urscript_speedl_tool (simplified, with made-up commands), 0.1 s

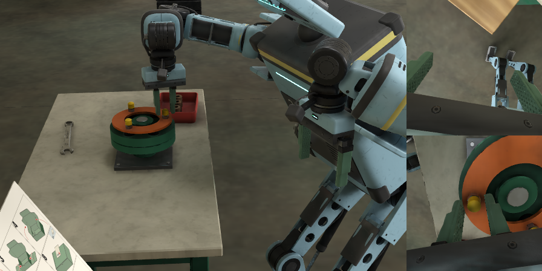R -117 673 1543, 0 100 0, -96 0 -26, 30. L 216 567 1021, 0 100 0, -43 0 90, 110. Base. Camera 817, -1 44 90, 100 2 0

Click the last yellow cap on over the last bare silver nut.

right: speedl(in_tool([-0.009, -0.007, -0.131, 0.00, 0.00, 0.09]), a=5)
right: rq_move(186)
left: speedl(in_tool([0.000, 0.000, 0.000, 0.00, 0.00, 0.00]), a=5)
left: rq_move(0)
set_base([0.000, 0.000, 0.00])
